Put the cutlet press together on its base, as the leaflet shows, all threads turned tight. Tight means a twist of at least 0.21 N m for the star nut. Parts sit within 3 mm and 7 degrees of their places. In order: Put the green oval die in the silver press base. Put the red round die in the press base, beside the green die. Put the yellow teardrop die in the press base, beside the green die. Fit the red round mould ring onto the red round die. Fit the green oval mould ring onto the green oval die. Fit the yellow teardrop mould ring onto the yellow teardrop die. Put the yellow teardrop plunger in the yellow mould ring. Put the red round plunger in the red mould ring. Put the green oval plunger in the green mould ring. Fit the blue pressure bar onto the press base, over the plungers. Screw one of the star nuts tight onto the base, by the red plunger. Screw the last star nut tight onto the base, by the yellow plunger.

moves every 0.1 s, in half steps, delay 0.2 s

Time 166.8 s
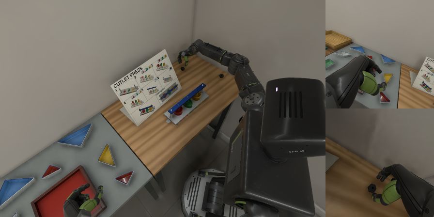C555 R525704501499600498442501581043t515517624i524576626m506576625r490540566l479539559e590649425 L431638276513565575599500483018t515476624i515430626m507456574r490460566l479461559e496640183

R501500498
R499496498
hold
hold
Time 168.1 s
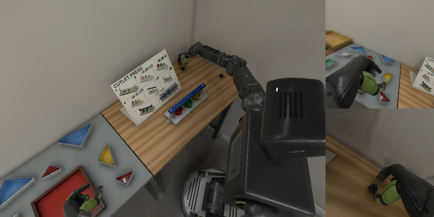C555 R525710502500600500441500581043t515517624i524576626m506576625r490540566l479539559e588651425 L431638276513564575599500483018t515476624i515430626m507456574r490460566l479461559e496640183

R499516498
R501510498
R501502498
hold
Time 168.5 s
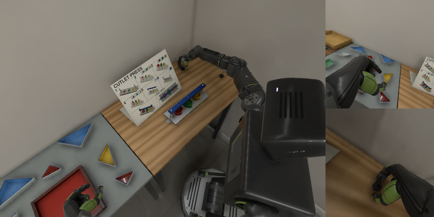C555 R525714500500600500441500581043t515517624i524576626m506576625r490540566l479539559e588653424 L432638276513564575599500483018t515476624i515430626m507456574r490460566l479461559e496640183

hold
Rt500505500i500494500m500495500
hold
Ri500494500m500495500
Rt500504500i500494500m500495500
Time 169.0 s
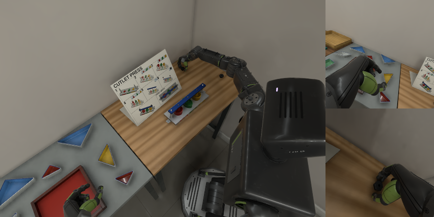C555 R525715500500600500441500581042t515518624i524575626m506575626r490540566l479539559e588653424 L432638276513564575599500483018t515476624i515430626m507456574r490460566l479461559e496640183

Rt500504500i500494500m500495500
Rt500504500i500494500m500495500
Rt500505500i500494500m500495500
Rt500501500i500498500m500499500
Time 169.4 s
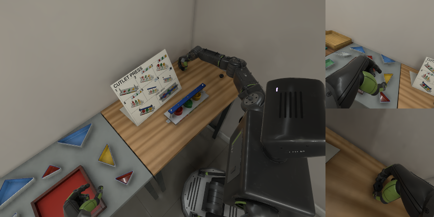C555 R525715500500600500441500581027t515524625i524566626m506568626r490540566l479539559e588653424 L431638276513564575599500483018t515476624i515430626m507456574r490460566l479461559e496640183

Rt500506499i499497499m500498499
Rt501510497i499496498m500497498r500500497l500500498
Rt501513497i499494498m500495498
Rm500495498r500500497l501500497
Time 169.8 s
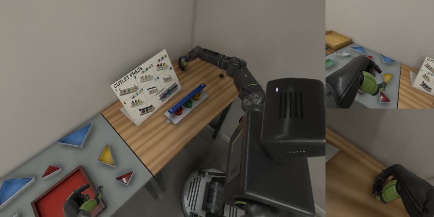C555 R525715500500600500441500581025t515524625i524564626m506566626r490540566l479539559e588653424 L431638276513564575599500483018t515476624i515430626m507456574r490460566l479461559e496640183

Rt501512497i499492498m500494498r500500497
Rl501501498
Rr500500497l500500498
hold
Ri499493498r500501497l500500498
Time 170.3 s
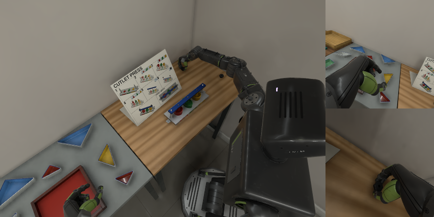C555 R525715500500600500441500581024t515526624i524563626m506566625r490540561l479540555e588653424 L431638276513564575599500483018t515476624i515430626m507456574r490460566l479461559e496640183

R501482498
R501456496r500501497l500501498
R501428489500496500500
R501406481500492500500
R498396469500488500500r500501499l500501499
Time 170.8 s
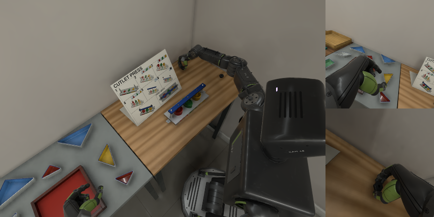C555 R525713500500600500441500581024t515526624i525563626m506566625r490541558l479540553e589651425 L431638276513565575599500483018t515476624i515430626m507456574r490460566l479461559e496640183

R493398460500484500500
R490406449500478500500
R489410437500474500500
R487420429500470500500
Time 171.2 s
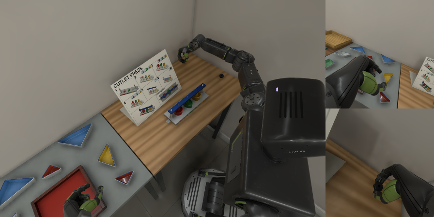C555 R524691495500600500434500575024t515526624i525563626m506566625r490542556l478541552e595643425 L432638276513564575599500483018t515476624i515430626m507456574r490460566l479461559e496640183

R485428421500466500500
R483436415500464500500
R483444415500464500500
R483456415499464498500
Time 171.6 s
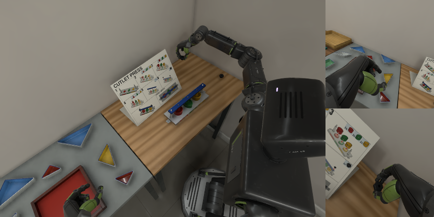C555 R520673480500600500419500559024t515526624i525563626m506566625r490542556l478541551e602637424 L432638276513564575599500483018t515476624i515430626m507456574r490460566l479461559e496640183

R481464414498462499500
R481470414498462501500
R483474414500464500500
R483480415500464500500
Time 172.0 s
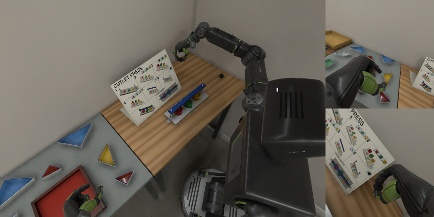C555 R516663462501600500406500534024t515526624i525563626m506566625r490542556l478541551e604635424 L431638276513564575599500483018t515476624i515430626m507456574r490460566l479461559e496640183

R483486415498462501500
R483490415498464501500
R483494415500464500500
R481500416500464500500e481510505
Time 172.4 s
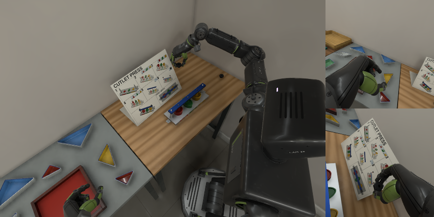C555 R511659444500600500400500507024t515526624i525563626m506566625r490542556l478541551e603635424 L431638276513564575599500483018t515476624i515430626m507456574r490460566l479461559e496640183

R481506416500464500500e477510506
R483510415500464500500t502512497i498493498r500501499e474512505
R483514414500462500500e466518505
R483520415500462500500e464522504
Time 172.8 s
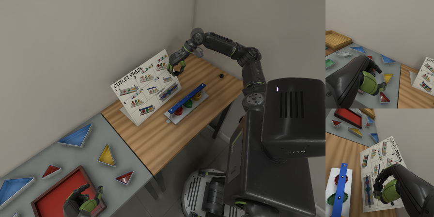C555 R507659428500600500401500483024t515526624i525563626m506566625r490542556l478541551e599637425 L431638276513564575599500483018t515476624i515430626m507456574r490460566l479461559e496640183

R483528415498464499500e464520504
R484538417498464499500e463522502
R482548418500464500500
R483562424501466502500
